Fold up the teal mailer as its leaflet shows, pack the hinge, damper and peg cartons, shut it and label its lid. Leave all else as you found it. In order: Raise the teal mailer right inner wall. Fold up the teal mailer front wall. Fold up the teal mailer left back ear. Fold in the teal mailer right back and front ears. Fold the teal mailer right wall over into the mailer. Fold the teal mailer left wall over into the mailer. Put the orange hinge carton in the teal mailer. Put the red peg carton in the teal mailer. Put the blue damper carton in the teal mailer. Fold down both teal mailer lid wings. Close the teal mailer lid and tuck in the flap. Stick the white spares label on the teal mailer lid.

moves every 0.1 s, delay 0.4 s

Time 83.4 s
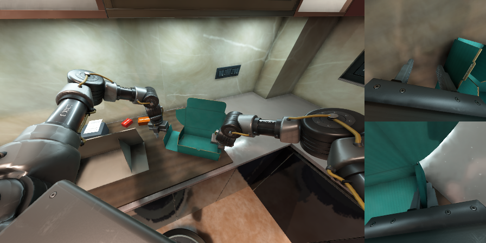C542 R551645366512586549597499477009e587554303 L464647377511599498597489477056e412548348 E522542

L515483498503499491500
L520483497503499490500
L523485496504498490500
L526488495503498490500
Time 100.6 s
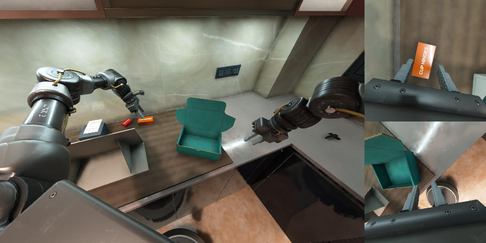C542 R571607339471593524591534477030e629534275 L427630412533594514520507402058e397546342 E522542

L503520501
L501510500
hold
hold
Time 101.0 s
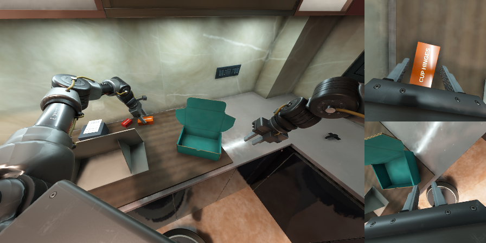C542 R571607339471593524591534477030e629533274 L429641413533594513520507402075e400552343 E522542

hold
hold
L500500500500500500479
hold
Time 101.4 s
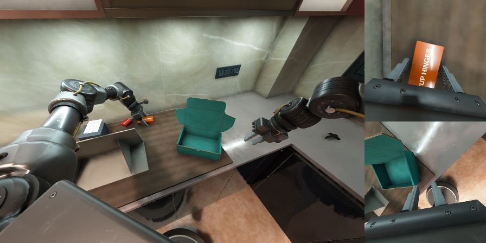C542 R571607339471593524591534477030e629534275 L430647414532594514520507402075e402556344 E522542

hold
hold
hold
hold
L500498499
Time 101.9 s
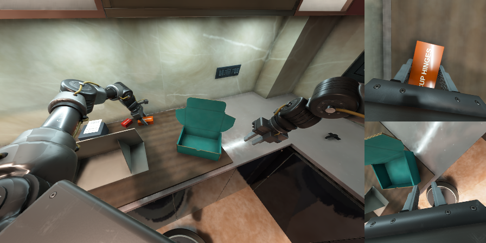C542 R571607339471593524591534477030e629534275 L430647414533594514520507402057e402556344 E522542

L500494499
L500486500
L500477500500500500497
L500464500500500500497
L502455498
L509452488498496498500
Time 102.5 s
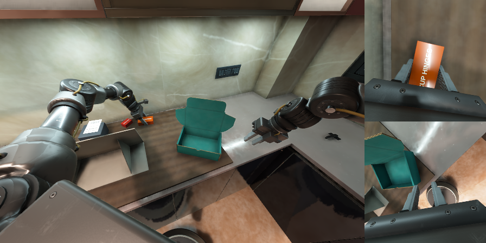C542 R571607339471593524591534477030e629534274 L430645413532594514520507402055e402554344 E522542

L519456475496492495500
L531471461494488492500
L540485451492485490500
L545495447491484489500
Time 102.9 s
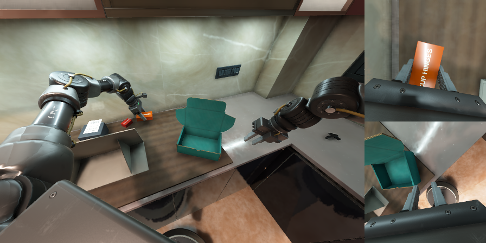C542 R571607339471593523591534477030e629534274 L430631413533594514521507402055e398544342 E522542

L546499448492485490500
L549501448492486490500
L551500450493486491500e493507496
L553500452493486493500e505503504
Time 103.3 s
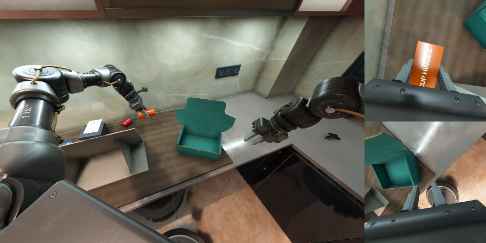C542 R571607339471593524591534477030e629534275 L442620400539591513536498407055e387542336 E522542

L554500455494486495500e515501511
L557499461495484499500
L560497467495482502500
L562493477496480507500
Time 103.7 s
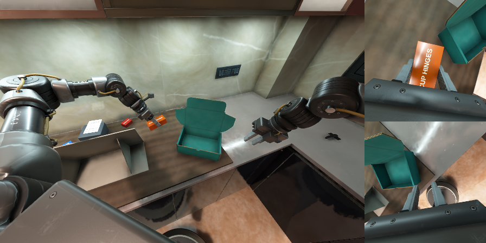C542 R571607339471593524591534477030e629534275 L461620379549586513553483417055e381546331 E522542

L562491485498478512500e602468532
L561488494501476516500
L557489500503475518500
L550495503504477517500e615469490
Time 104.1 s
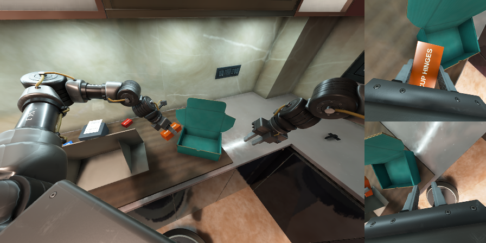C542 R571607339471593524591534477030e629534275 L485620364547586518570476432055e394545340 E522542

L538504504504481514500e596476480
L521512504503488508500e561488483
L508518502e529501492
L500514501
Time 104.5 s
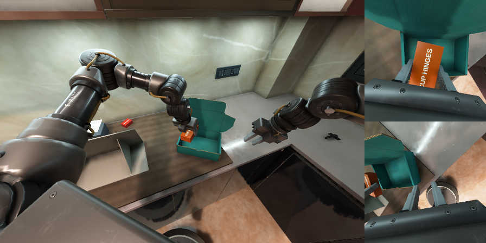C542 R571607339471593523591534477030e629534275 L509617361521593529591492459055e438532349 E522542

L498506501500500500500
hold
hold
hold
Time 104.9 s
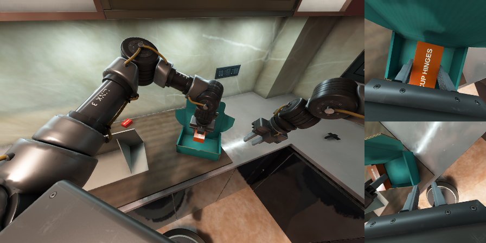C542 R571607339471593524591534477030e628534275 L520621363502594535597507477055e465527345 E522542

hold
hold
L499499500
L499499500
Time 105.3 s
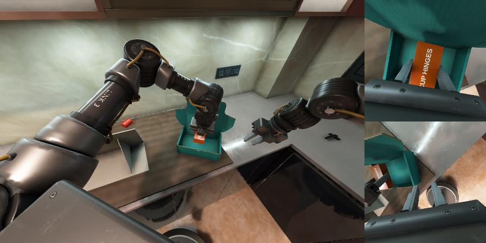C542 R571607339471593524591534477030e629534275 L520623363502594535597507477055e466527344 E522542

hold
hold
hold
L500512501500499498500
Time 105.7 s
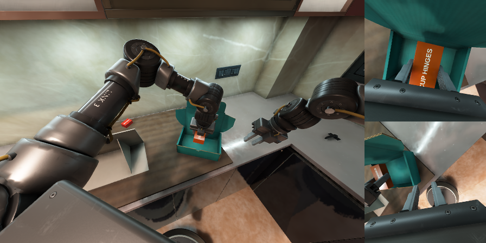C542 R571607339471593524591534477030e629534275 L520623363502594535597506477055e466527344 E522542

L501526502499499496500
L501536502499499495500
L501539503499500496500
L500536503
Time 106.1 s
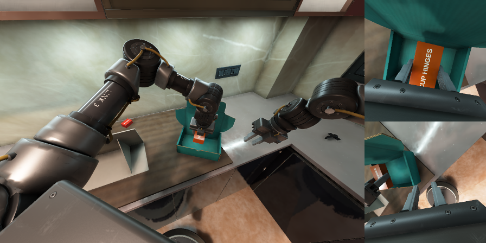C542 R571607339471593524591534477030e629534275 L520623363502594535597506477055e466527344 E522542

L500529502500500499500
L501520500
L501515499
L500508500
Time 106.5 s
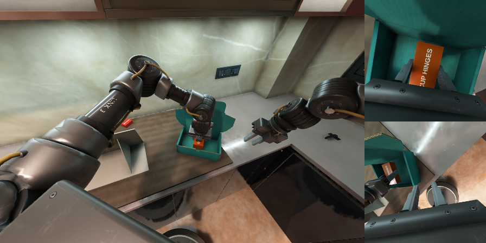C542 R571607339471593524591534477030e629534274 L520638364507594533597501478055e464538347 E522542

hold
hold
L500501500500500500506
hold
